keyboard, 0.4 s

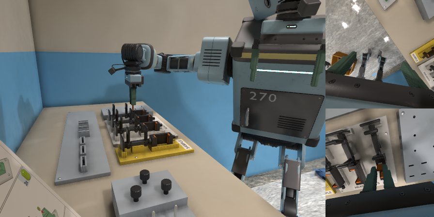R -125 212 865, -1 100 -1, -36 0 93, 15. L 271 51 463, 0 100 0, -87 0 49, 110. Base. Camera 300, 1 27 96, 100 -2 0

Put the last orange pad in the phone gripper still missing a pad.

R> f9 x15
